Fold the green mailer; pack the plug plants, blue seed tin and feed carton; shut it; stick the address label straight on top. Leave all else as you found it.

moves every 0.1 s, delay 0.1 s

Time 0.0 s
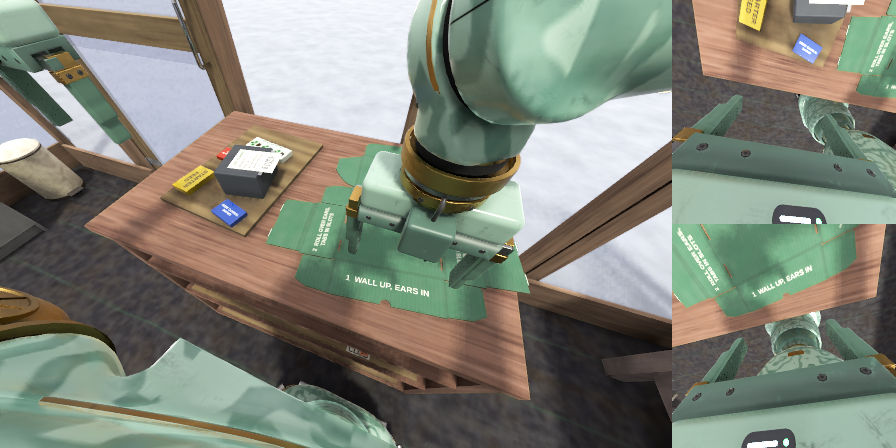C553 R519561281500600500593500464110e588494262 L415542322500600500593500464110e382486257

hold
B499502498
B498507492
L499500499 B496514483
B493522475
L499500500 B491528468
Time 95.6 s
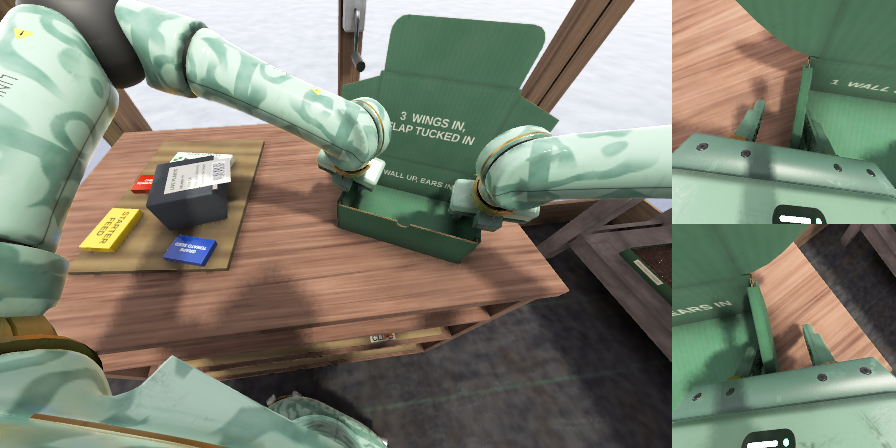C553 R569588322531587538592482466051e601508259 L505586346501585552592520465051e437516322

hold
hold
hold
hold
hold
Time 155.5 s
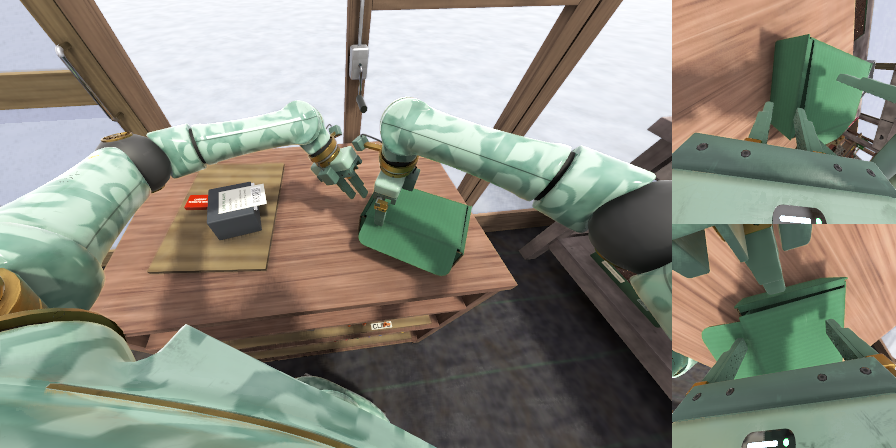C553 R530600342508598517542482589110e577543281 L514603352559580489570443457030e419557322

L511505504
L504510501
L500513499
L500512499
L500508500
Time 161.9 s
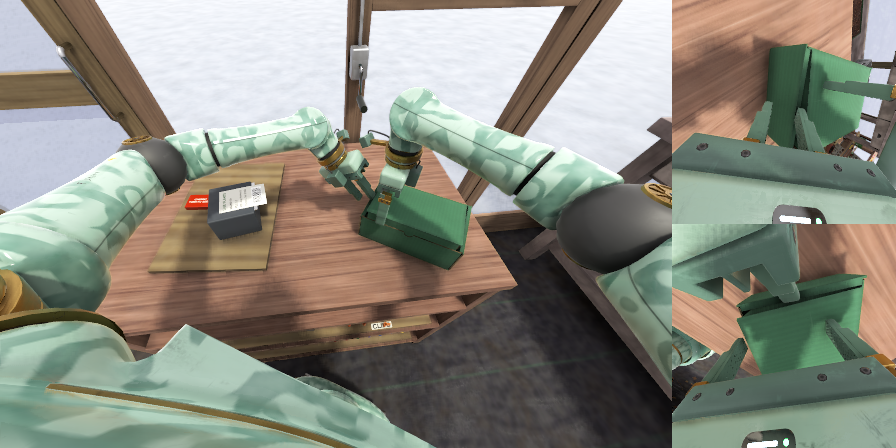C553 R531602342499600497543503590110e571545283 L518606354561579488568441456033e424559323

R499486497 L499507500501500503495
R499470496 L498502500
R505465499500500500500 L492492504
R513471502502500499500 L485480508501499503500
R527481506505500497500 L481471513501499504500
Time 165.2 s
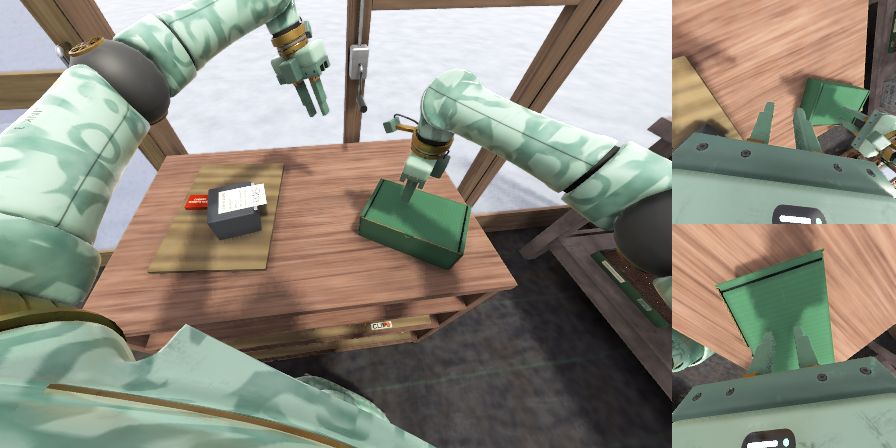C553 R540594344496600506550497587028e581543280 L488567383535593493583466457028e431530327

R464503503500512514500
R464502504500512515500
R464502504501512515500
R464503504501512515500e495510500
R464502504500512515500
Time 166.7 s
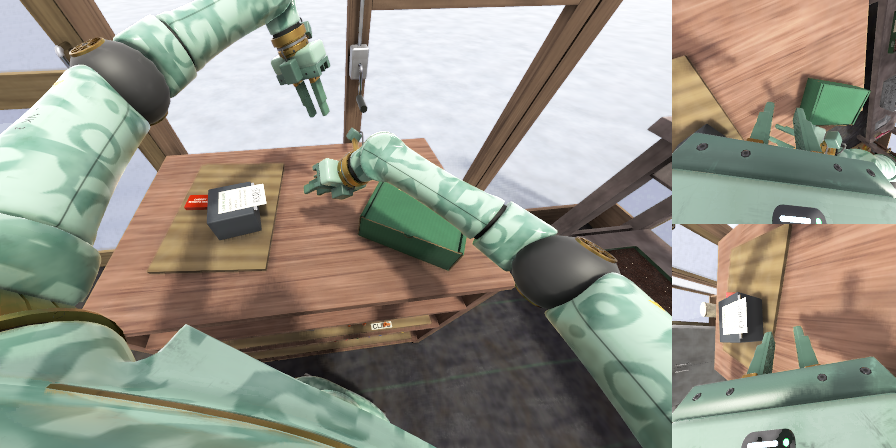C553 R482598351434568532574554539028e566564279 L488567383535593493584466457028e431530327

R467501504501512515500
R467501505501512515500e481514495
R467501505501513515500
R469501504500512513500
R481500502500507508500
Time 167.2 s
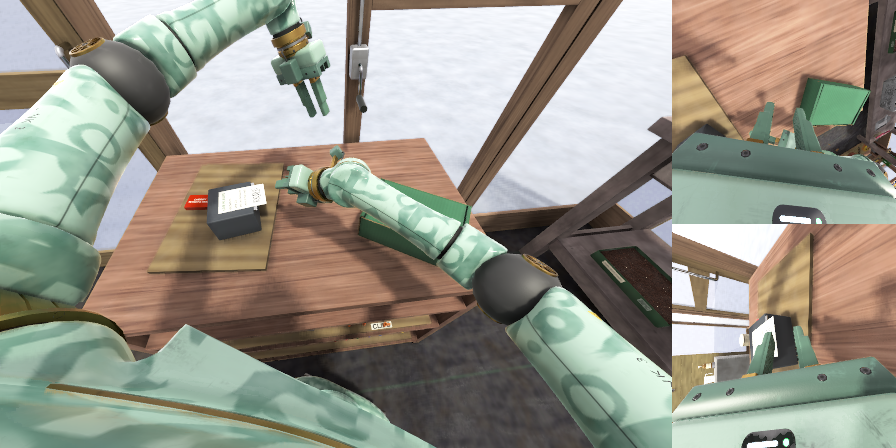C553 R464599354427548548564573523028e556571276 L488567383535593493584466457028e431530327

hold
R500500500
hold
R499501499
R494505497500501500500
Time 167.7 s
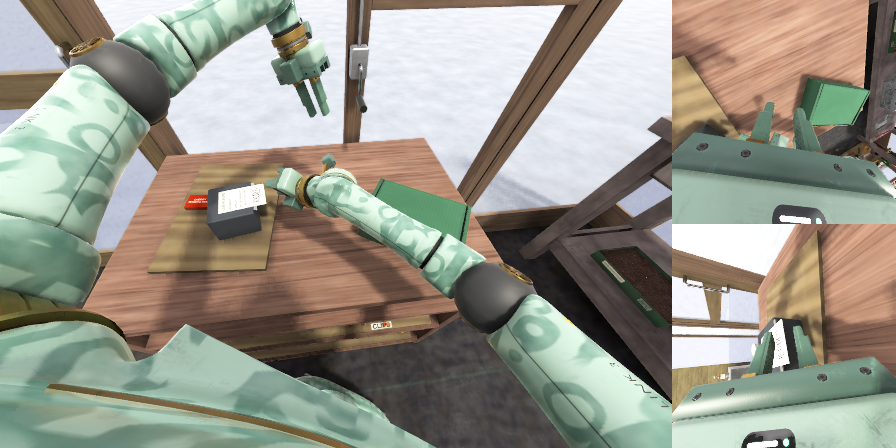C553 R459599354427543553560578519028e551574275 L488567383535593493584466457028e431530327

R489508494500502500500
R486507494500502500500
R486503495
R486500495
R487499495
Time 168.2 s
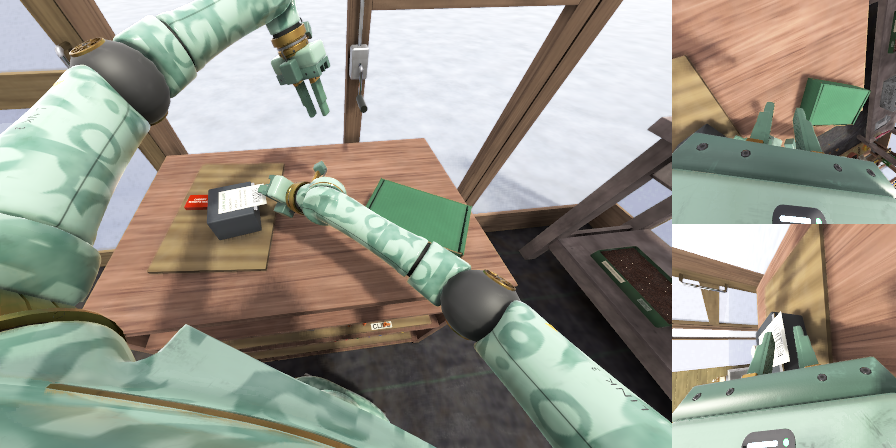C553 R454602352428543554560578518028e546576273 L488567383535593493584466457028e431530327

R491495497
R497492499
R499492499
R498494499
hold
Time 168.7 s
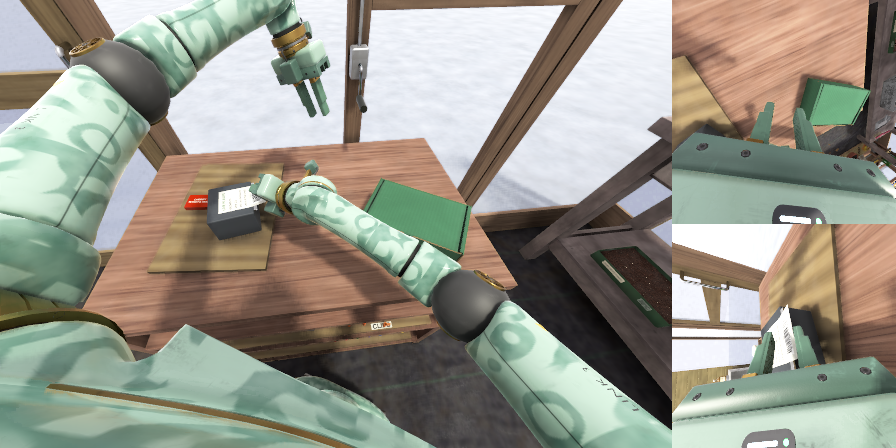C553 R450600351428543554560578517028e543575273 L488567383535593493583466457028e431530327

hold
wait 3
L499499499
hold
hold
L500499499
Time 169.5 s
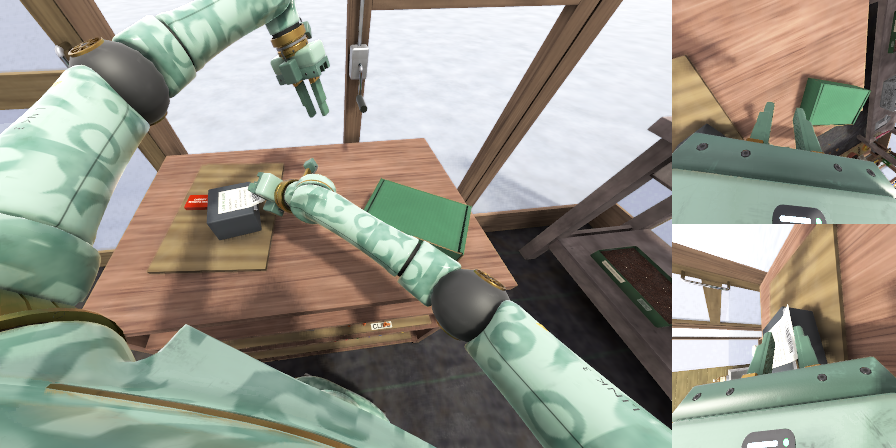C553 R449599351428543554560578517028e543575273 L488567383535593493583466457028e431530327

hold
R500500500501500500472
hold
R499499499
hold
hold
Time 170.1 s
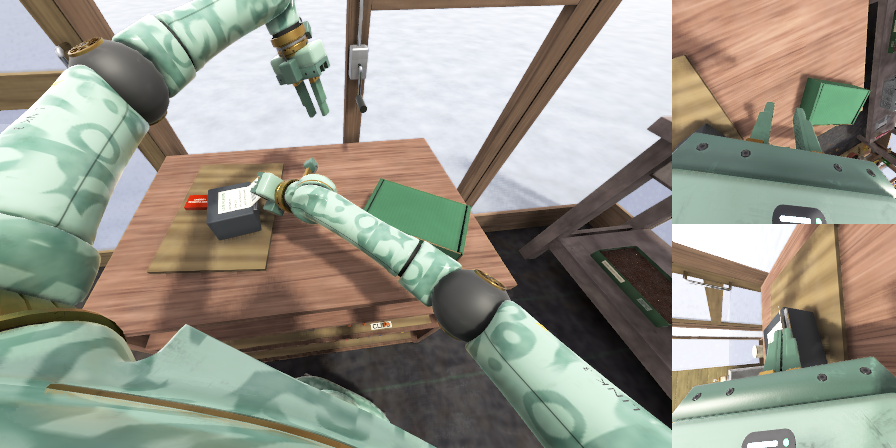C553 R450598351428543555560578518000e543575273 L488567383535593493584466457028e431530327

hold
R498501499
R497496499
R495489499
R493483498
R491482497
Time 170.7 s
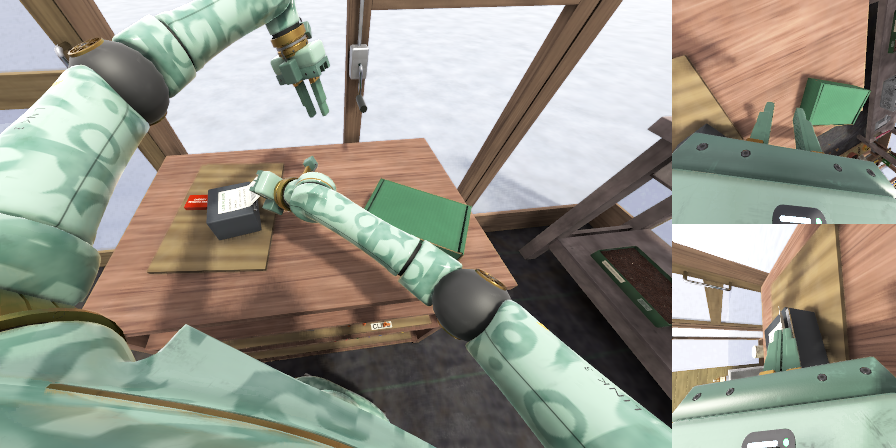C553 R449597351428543555561577518000e543575274 L488567383535593493584466457028e431530327

R493481498
R493479498e497489505
R492477497e499484508
R491477497e501477511
R491478497e504468514
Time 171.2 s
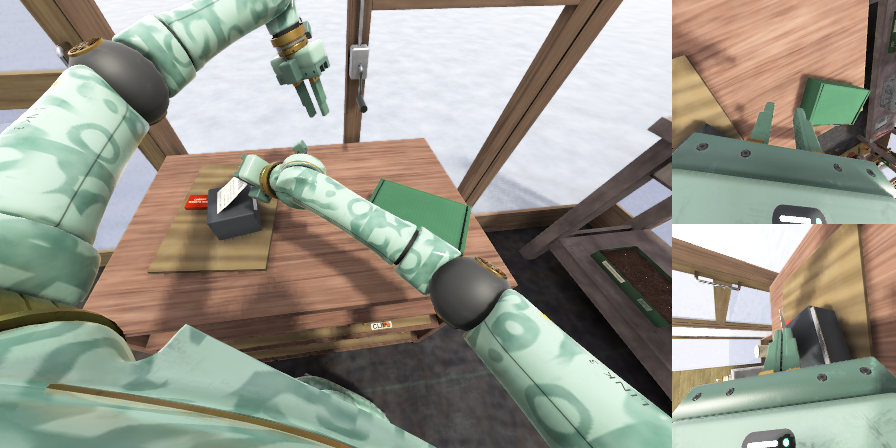C553 R445586350428543555560578518000e542569276 L488567383535593493584466457028e431530327

R492479497e505459515
R496487498e504470509
hold
hold
hold
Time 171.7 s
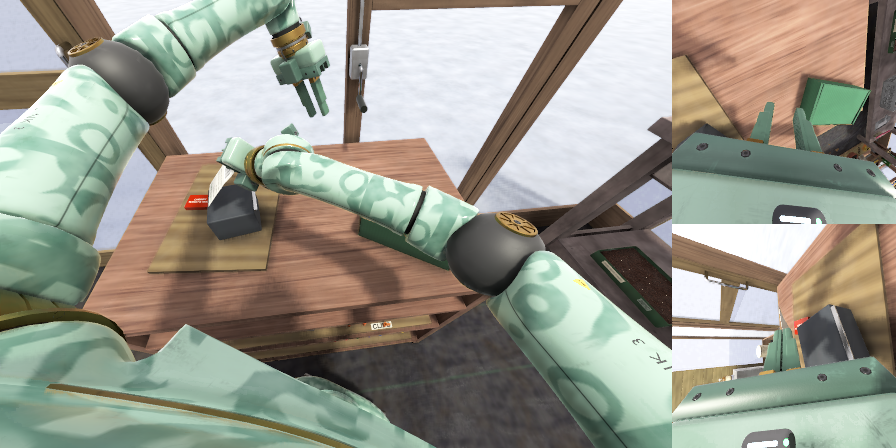C553 R442578349428543555560578518000e543555281 L488567383535593493583466457028e431530327

hold
R500499498
R499498497
hold
hold
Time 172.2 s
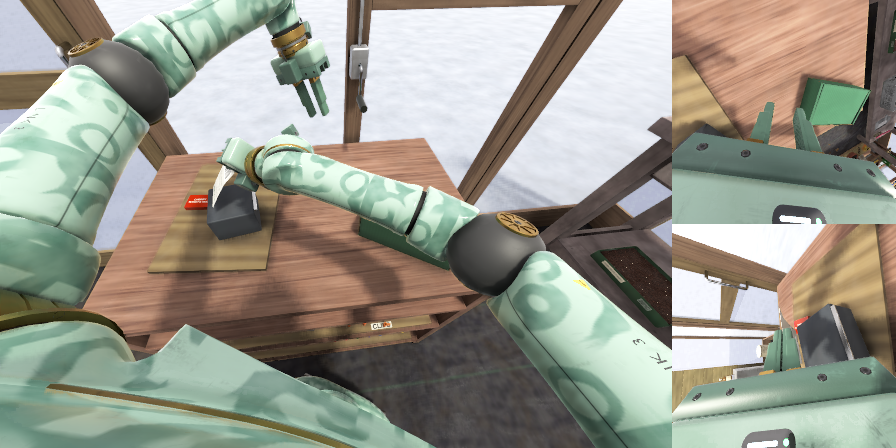C553 R442578349428543555560578518000e543556281 L488567383535593493583466457028e431530327

hold
R523499497499504500500 L503501497502507501500
R546498494499508500500 L506503494504514501500
R557498493500509500500e551514497 L509504493505516501500
R556498493500510499500e548511494 L507505494505516501500
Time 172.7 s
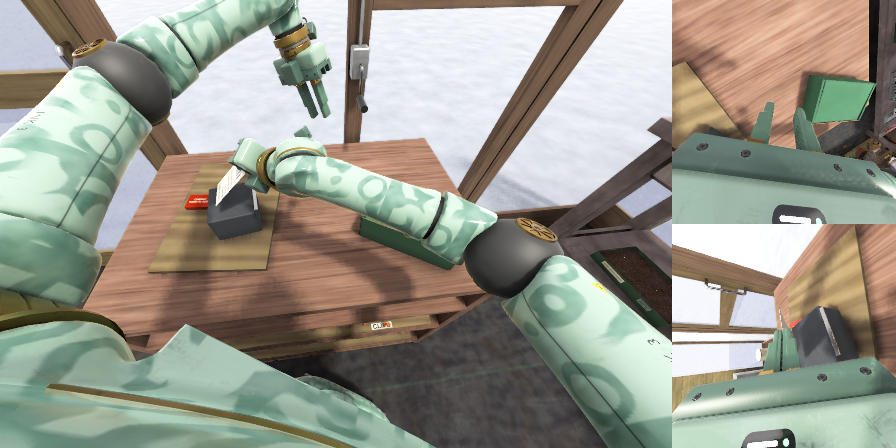C553 R451577347432543559561578514000e553559281 L489567382534594492579468448028e432531327

R555498493500510499500e545510491 L505505494505517501500
R555498493500510499500e543509488 L506504494505517501500
R556499493500510499500e542508486 L507504494505516501500
R556499493500510499500e541506484 L507505493504516501500
R556498493500509499500 L507505493504516501500
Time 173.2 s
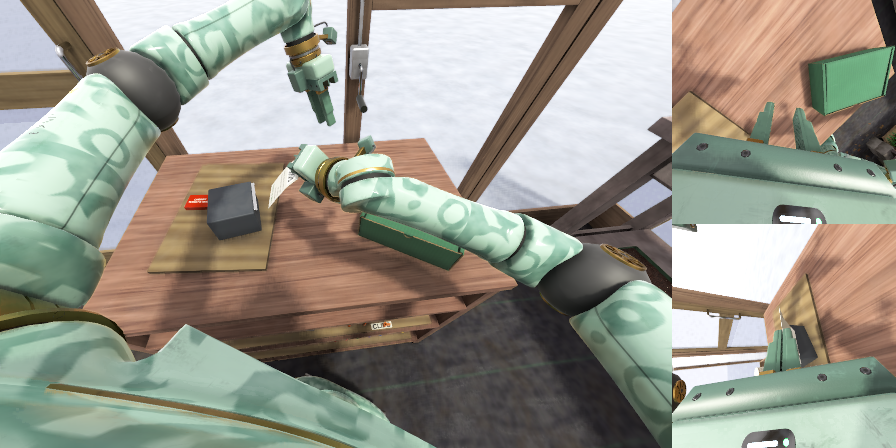C553 R481576344444544570564577503000e577564276 L493570379529595492559475423028e433533328

R556498493499509499500 L508504493505516501500
R556498493499510499500 L509505492505516501500
R556498493500510499500e536499477 L509506492505516502500
R556499493500510499500e535497475 L510507491504517502500
R557499493500510499500e533497473 L511507490504517501500
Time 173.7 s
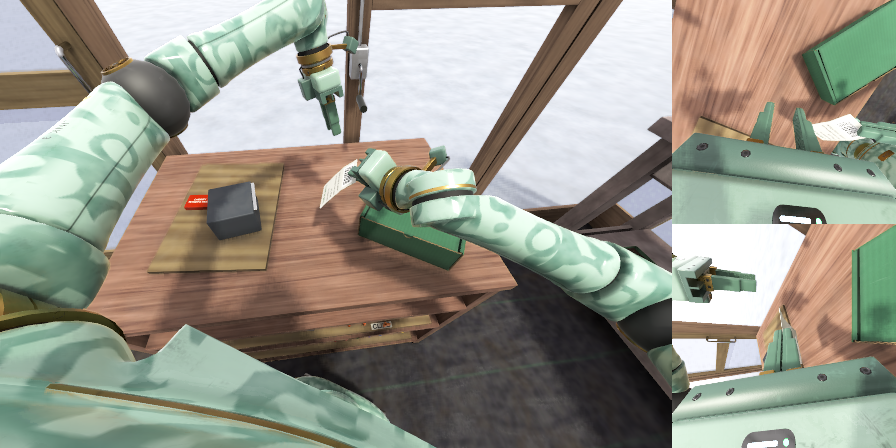C553 R511575340458545579564576491000e597566265 L497573375525597493534484407028e436535328

R556498492500510499500e532496471 L512507488504516501500
R556498492500510499500e530494470 L514509487504516501500
R556498492500510499500e528493469 L517511484504516501500
R555499493499510499500e525493469 L519512482503517501500
R548501495499509499500e519495473 L521513480503517501500
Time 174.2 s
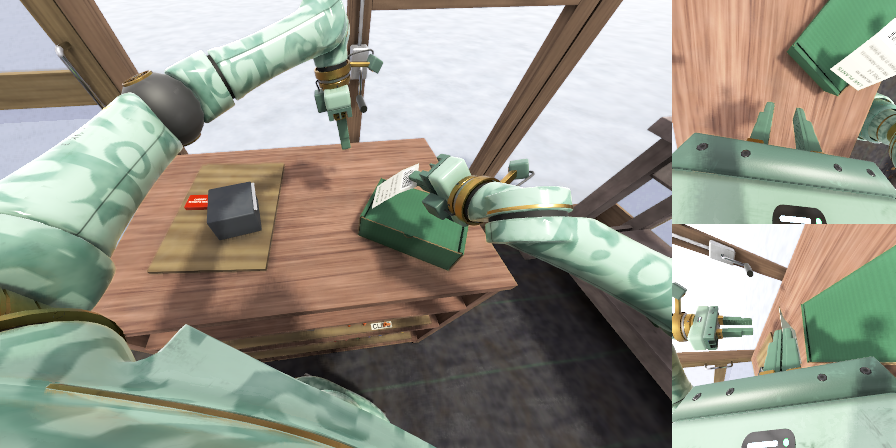C553 R542575337473545585563575480000e615563249 L505578369520598493504492400028e439539328

R536505497500508500500e512499480 L523515478503517501500
R510514504500505500500 L523515477503516502500
R488521510500503499500 L523515478503516502500
R485515509 L523515478503517501500
L521514479503516501500
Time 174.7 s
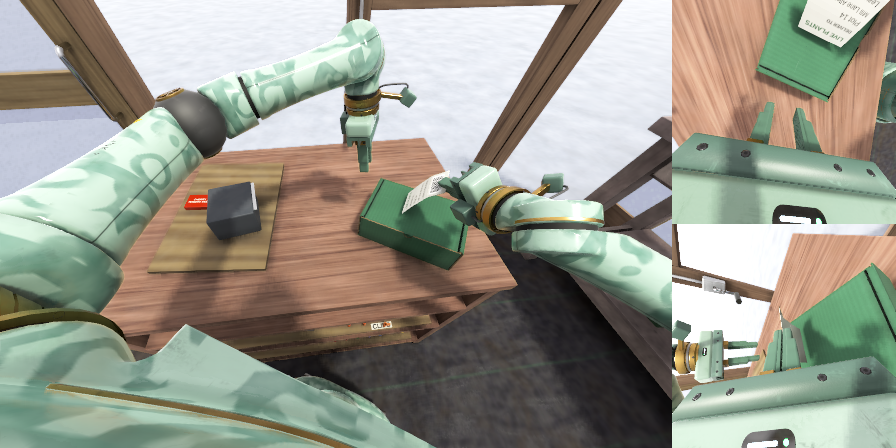C553 R554580338484546587561574472000e617566244 L517586358515599493473498404028e446544328

R499500499 L514507486502509501500
L505502495
hold
hold
hold
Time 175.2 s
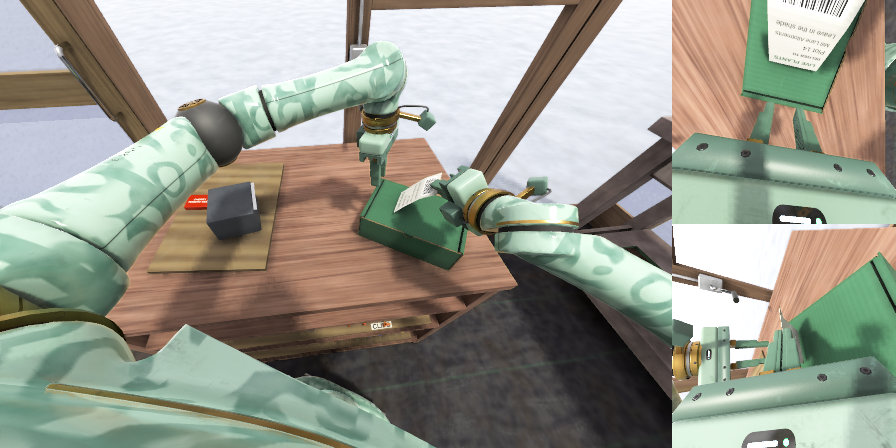C553 R552582338485546587561574472000e616567245 L523591352513599494459500409028e451547327

hold
R498504499502503499500
R497509498504506499500 L501500499500501500500
R501511497503505499500 L508502495
R508512495 L516504491
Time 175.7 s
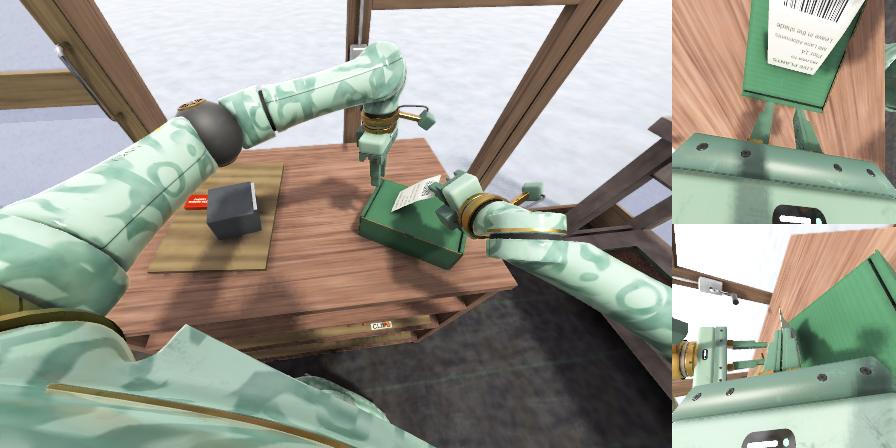C553 R551584338489544589560575471000e614570245 L524591352513599494458500409028e451547327

R511514494 L520506489
R510515494e506501488 L521507489
R508516495 L520509489
R507517496 L519512489500501499500
R506518497 L519515490
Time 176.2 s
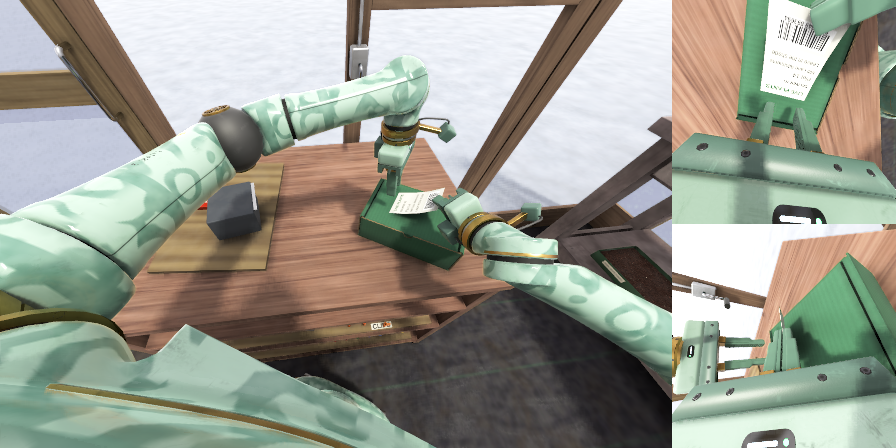C553 R556591336490543590560575471000e616573239 L534594347513599493458499409028e460548325

R504517498 L518515491
R502511498 L511510494
hold
hold
R499499499
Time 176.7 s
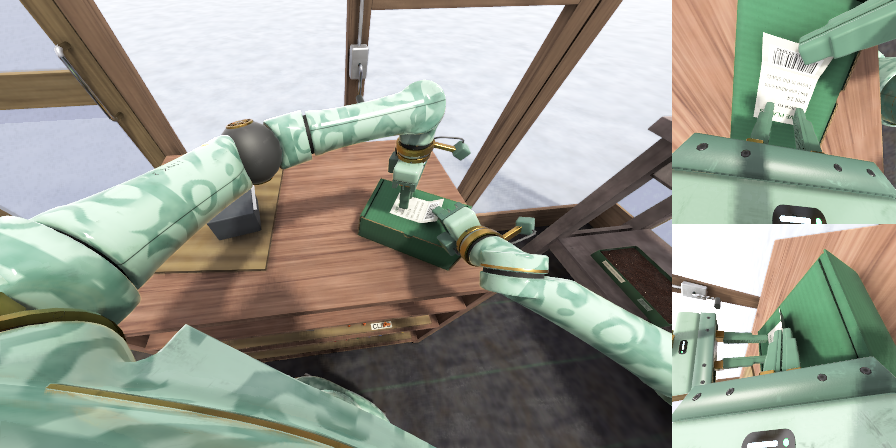C553 R558598335490543590560575471000e616576236 L541601343513599493457500410028e466552323

L500500499
R499500499500499500500 L502502499
R499500499500498500500 L503505499
R499499499500498500500 L502510499
R500499499 L501513499
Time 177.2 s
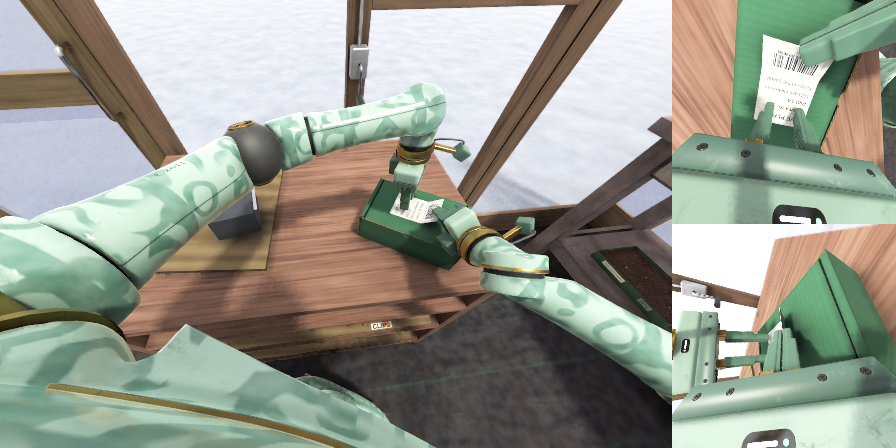C553 R558599335490543590560575471000e616576236 L541602343513599493457500410028e467552322

L501513499
L500513499
L500513499
hold
L500513499
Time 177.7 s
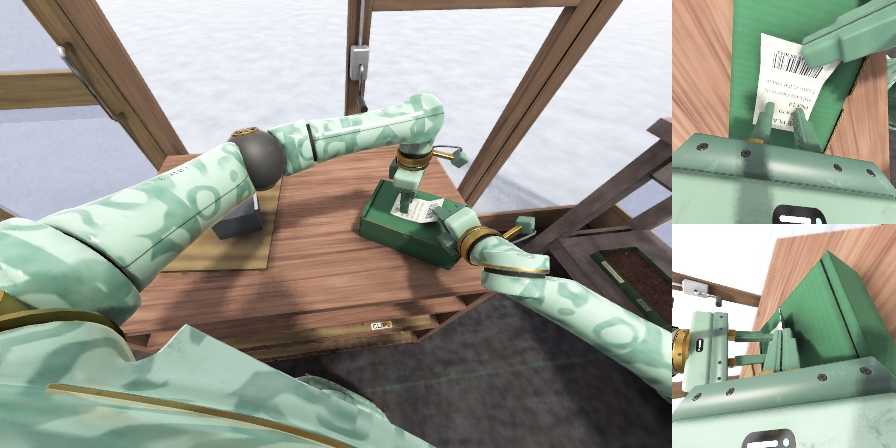C553 R558598335489542590561575472000e616576236 L542605344514599495457501410027e467554323

hold
R500500499499499500516
hold
hold
hold
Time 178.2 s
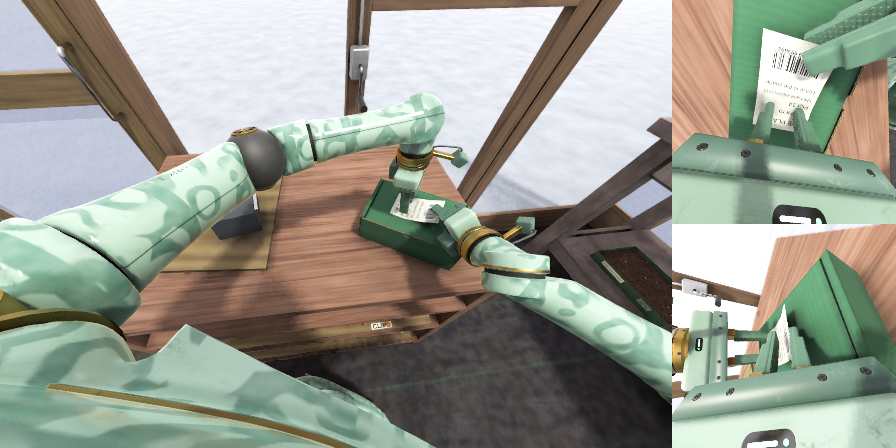C553 R558598335489543590561574472016e617576236 L542605344514599495457501410027e467554323

R502501501
R508501495
R516500489e512490484
R523495485
R528488483 L500511499
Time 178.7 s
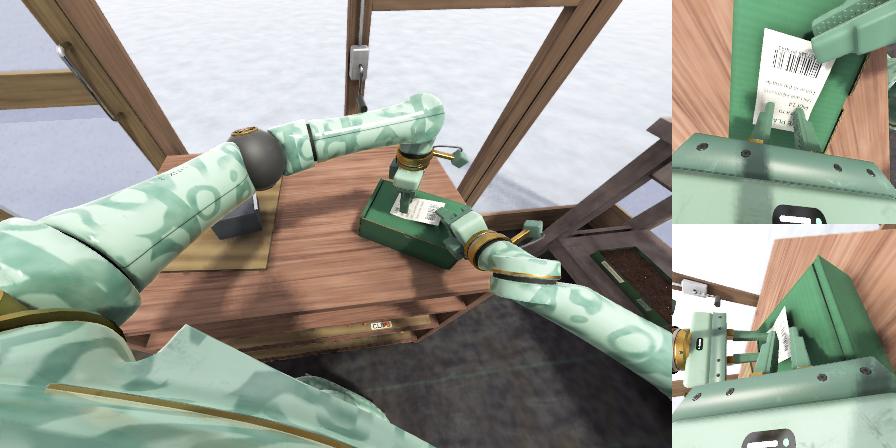C553 R561599332489543590561574472016e619574233 L542605344514599495457501410027e467554323

R534479483 L502501498
R538471483 L505490497
R537464484 L517488491499500500500
R534460485 L525494486
R533460486 L519508489
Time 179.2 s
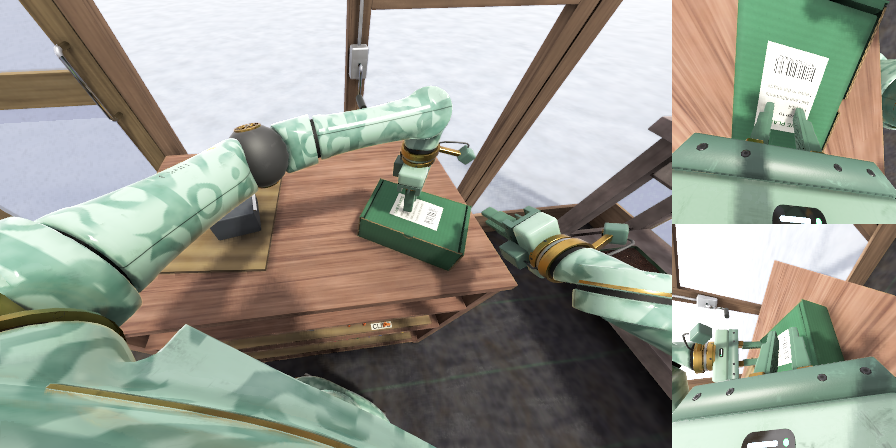C553 R579586322489543590561574472016e629559216 L545602342513599494457500410028e470552321

R531462488 L507516497
R519476493 L500515500
R506492498 L499511500
L500501500
L504490498e503490501
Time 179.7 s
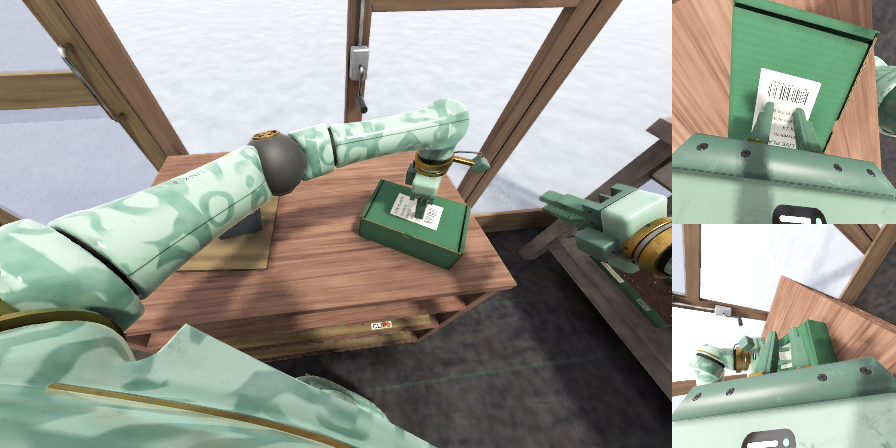C553 R591571318489543590561574472016e633547206 L551605340514599495457501410028e476554319

L516488492
L525494486
L519507489
L507516496
L500515500
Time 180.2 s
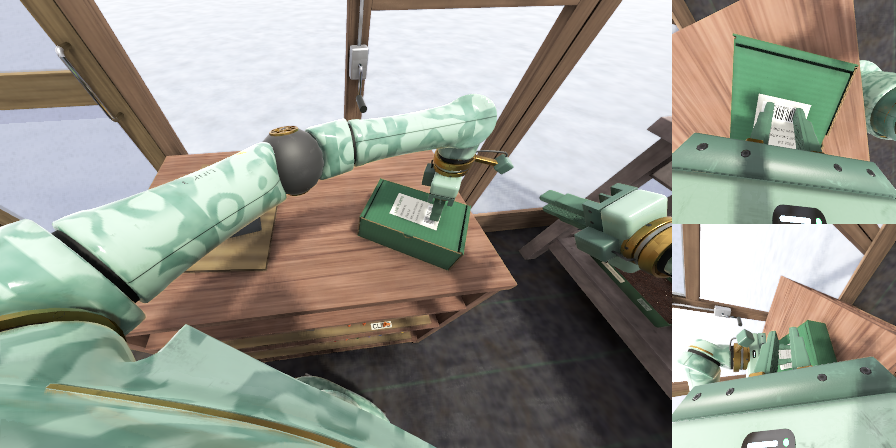C553 R591571318489543590561574472016e632547205 L558603336513599493457499410028e483551315

L499512500
L499513501
hold
hold
hold
hold
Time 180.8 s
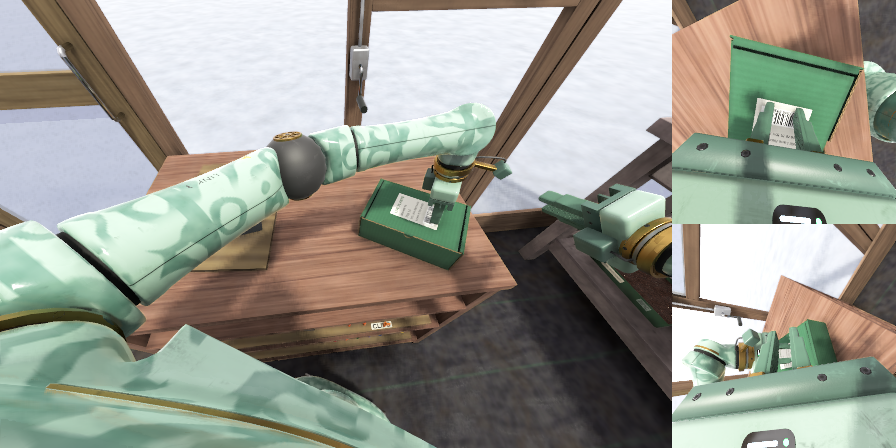C553 R591571318489543590561574472016e633547206 L559605336513599495457501410028e484552315

hold
R502501502
R502502503
R502502503e501497500
hold
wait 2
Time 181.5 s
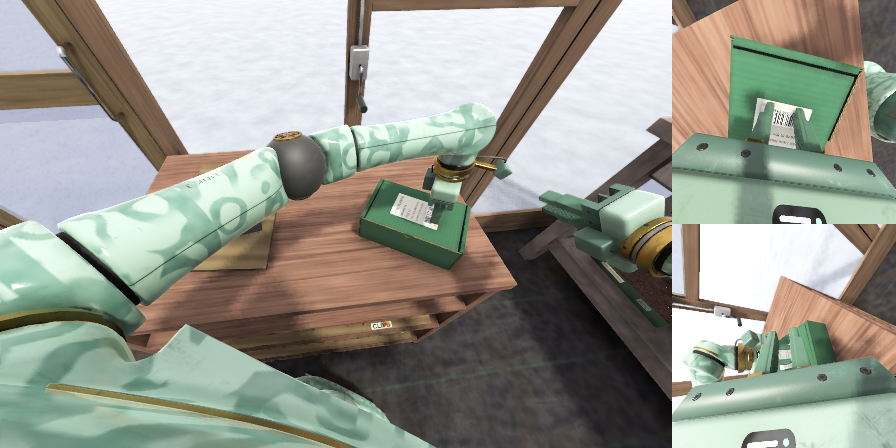C553 R592571318489543590561574472016e633547206 L559605336513599495457501410028e484552315

R501500502500500500540 L498499501499500500540
R501501502500500500540 L495486502498499500540
R500499501500500500540 L484476506498497500533
R498498499500500500514 L472473510498496499500
L463476514498494499500
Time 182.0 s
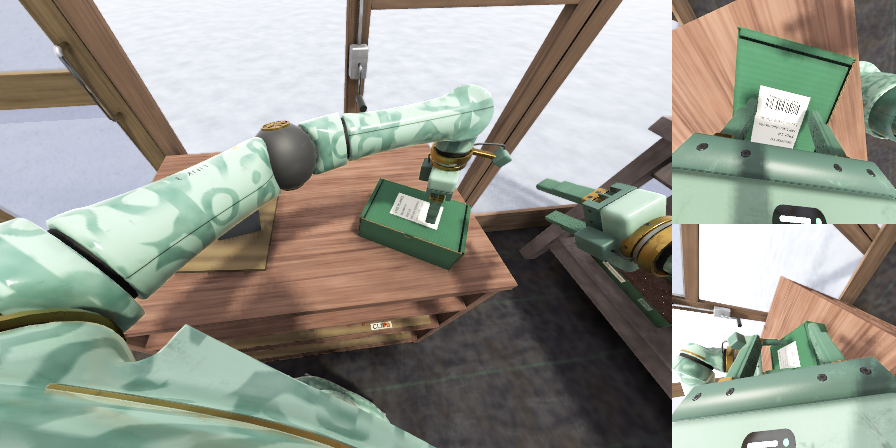C553 R592571318489543590561574472070e632546205 L554598337513599493460499408070e480549317

L458478517498493499500
L456479518498493499500
R500500499 L456479518497493499500
L456479518497493499500
L456479518497493499500
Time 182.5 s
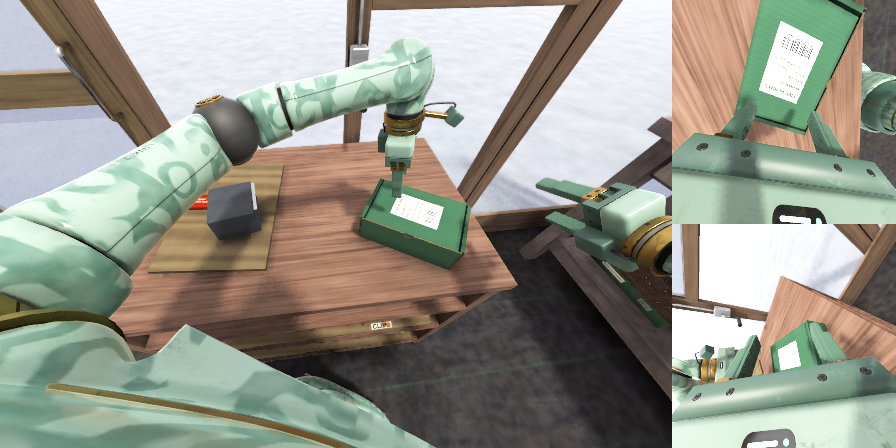C553 R592571318489543590561574472070e633546206 L532586346517598492472497404070e458545326

L456479517498493499500
L459480516498493500500
L474488510498496500500
L490496504
hold
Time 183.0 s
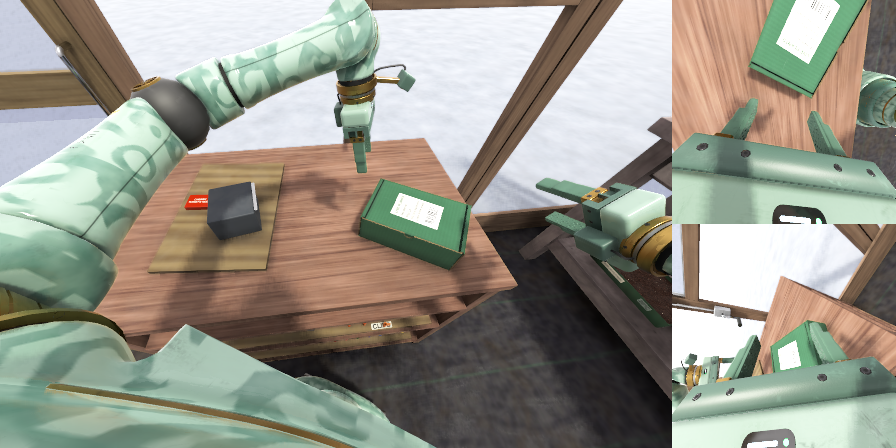C553 R592571318489543590561574472070e633546205 L514578353520598491482494402070e440540328

hold
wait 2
R499499499
R498499498
R499499498
hold
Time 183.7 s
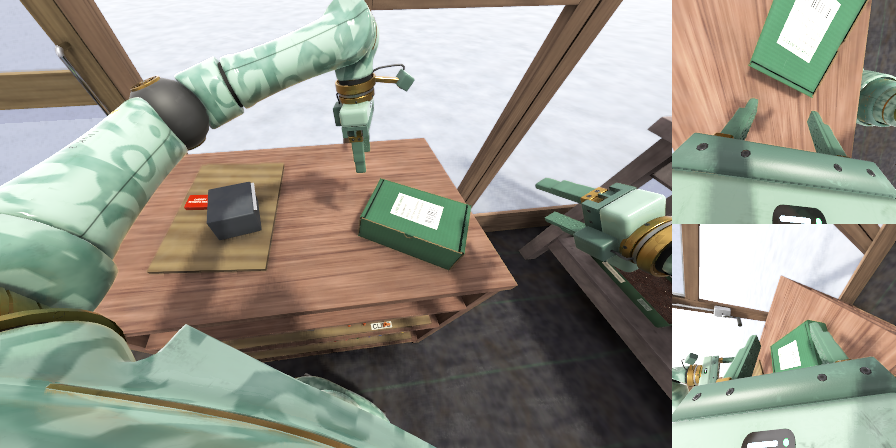C553 R591571318489543590561574472070e633546205 L514578354519598490482494402070e440540328

hold
hold
hold
hold
hold
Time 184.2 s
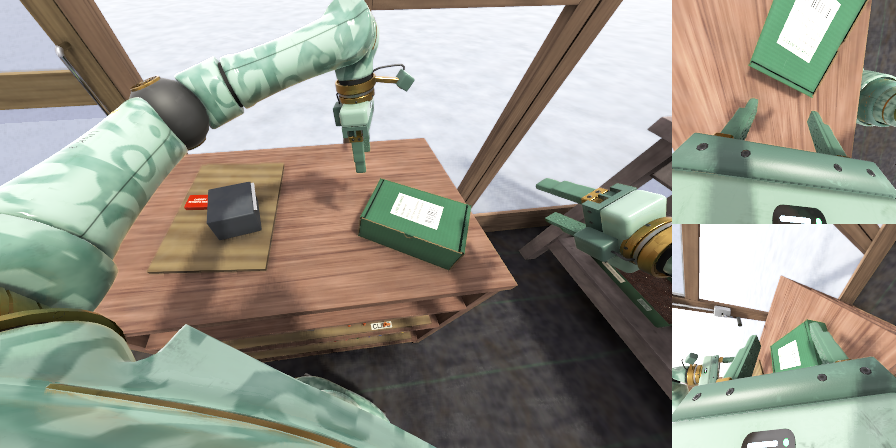C553 R591571318489543590561574472070e633546205 L514578354519598490482494402070e440540328

hold
hold
hold
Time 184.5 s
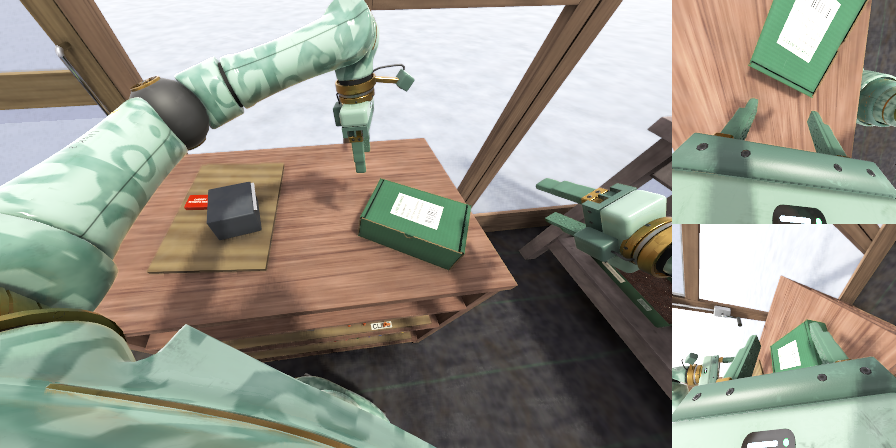C553 R591571318489543590561574472070e633546205 L514578354519598490482494402070e440540328

hold
hold
L500499499
done
